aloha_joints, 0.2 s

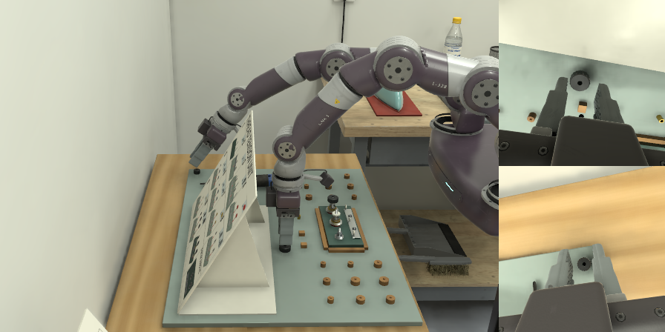R joints 11 71 9 41 16 24 -24, 746 -293 57, 59 0 -81, 1 -100 0, 27. L joints -12 39 28 73 -1 39 13, 514 92 53, 1 0 -100, 0 -100 0, 34. Torso joints 704. Base. Camera 604 1219 781, -1 -90 -44, -100 1 0
[-0.214, 0.679, 0.482, 1.282, -0.010, 0.688, 0.225, 0.36, 0.186, 1.241, 0.162, 0.715, 0.278, 0.415, -0.413, 0.28, 0.704, 0.000, 0.000, 0.000]

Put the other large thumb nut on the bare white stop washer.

[-0.210, 0.706, 0.492, 1.271, -0.011, 0.662, 0.221, 0.36, 0.185, 1.242, 0.162, 0.715, 0.278, 0.415, -0.413, 0.28, 0.704, 0.000, 0.000, 0.000]
